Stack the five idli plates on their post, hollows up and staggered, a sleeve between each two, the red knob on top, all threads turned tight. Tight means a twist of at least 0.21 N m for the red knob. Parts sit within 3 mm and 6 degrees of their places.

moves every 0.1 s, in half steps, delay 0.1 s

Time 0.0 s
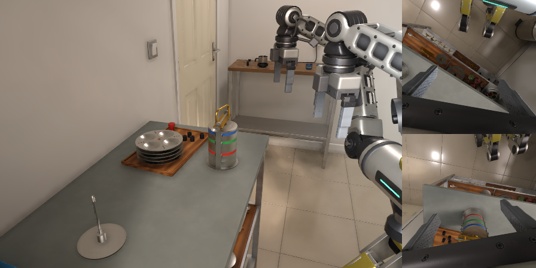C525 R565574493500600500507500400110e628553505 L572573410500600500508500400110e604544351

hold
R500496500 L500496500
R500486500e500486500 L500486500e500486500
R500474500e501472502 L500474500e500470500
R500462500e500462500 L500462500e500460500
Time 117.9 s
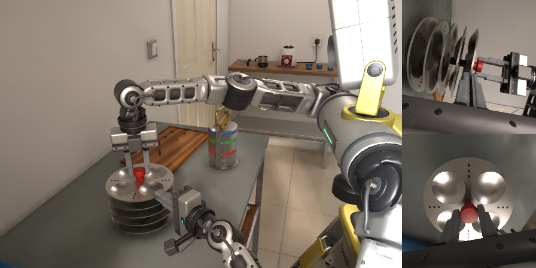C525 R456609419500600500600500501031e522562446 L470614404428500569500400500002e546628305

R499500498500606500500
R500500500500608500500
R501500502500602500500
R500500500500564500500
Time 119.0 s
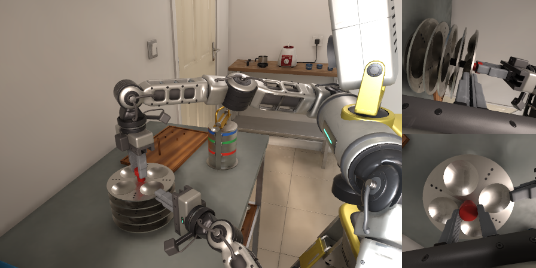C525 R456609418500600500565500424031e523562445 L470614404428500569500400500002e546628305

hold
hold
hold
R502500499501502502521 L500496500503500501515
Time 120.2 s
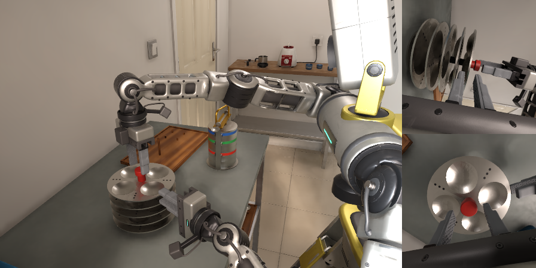C525 R457602418499600498566499425052e523558448 L475614399428499569500400499017e551627301

R520448508482482510500 L536500469
R525460506479480512500 L529500473
R525466504479480512500 L514500485
R520470504482482510500
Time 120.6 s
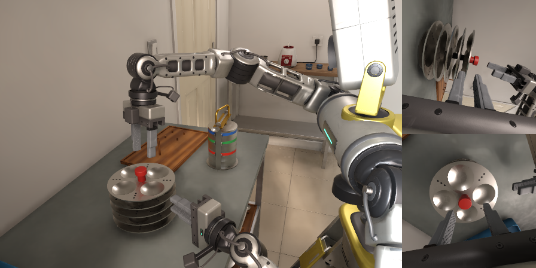C525 R462592420492598483576495435052e527547468 L481614394428500569500400499017e558625295

R511484502489490506500 L500500500
R504496501
hold
hold
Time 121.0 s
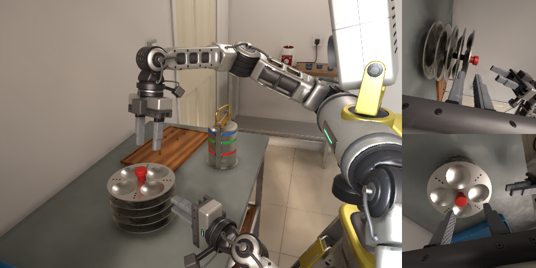C525 R464590420490597478579494439052e528546473 L481614393428499569500400499017e558625295

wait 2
L500502500
hold
L499502498
hold
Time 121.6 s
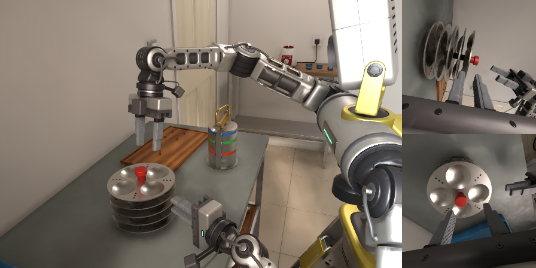C525 R464590420490597478579494439052e528546472 L481614393428499569500400499017e559626295

hold
hold
hold
hold
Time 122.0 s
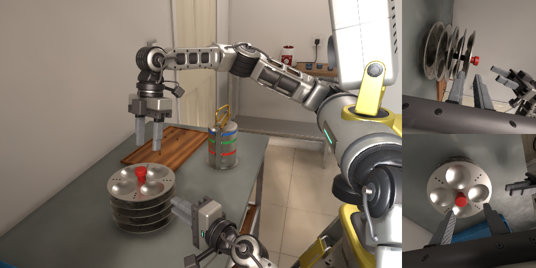C525 R464590420490597478579494439052e528546472 L481614393428499569500400499017e559626295

hold
hold
hold
hold
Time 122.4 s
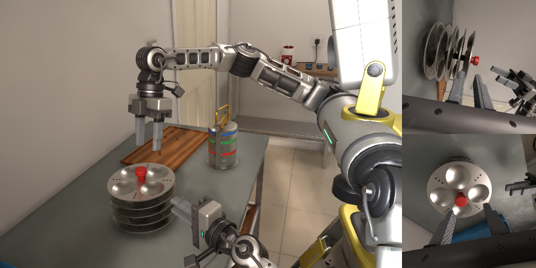C525 R464590420490597478579494439052e528546472 L481614393428499569500400499017e559626295

done
